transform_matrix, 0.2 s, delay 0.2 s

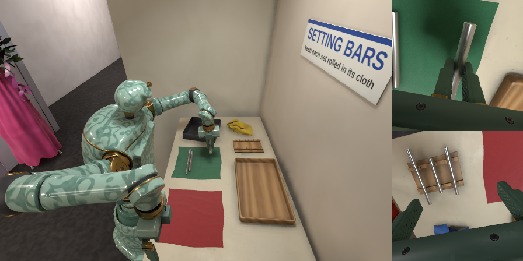R 332 -464 248, 0 0 -100, 0 100 0, 110. L 476 113 88, 6 0 -100, 100 -2 6, 14. Base. Camera 479 -734 786, -8 82 -57, 100 5 -5
right matrix: -1.000 -0.001 -0.001 0.332 -0.001 1.000 -0.001 -0.464 0.001 -0.001 -1.000 0.248; gripper: 0.110
left matrix: 0.017 0.998 0.060 0.476 1.000 -0.016 -0.002 0.113 -0.001 0.060 -0.998 0.088; gripper: 0.014
base: 0.000 0.000 0.000

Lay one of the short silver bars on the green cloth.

right matrix: -1.000 -0.001 0.000 0.332 -0.001 1.000 -0.001 -0.464 0.000 -0.001 -1.000 0.248
left matrix: 0.020 1.000 -0.012 0.389 1.000 -0.020 0.000 0.085 0.000 -0.012 -1.000 0.076; gripper: 0.009
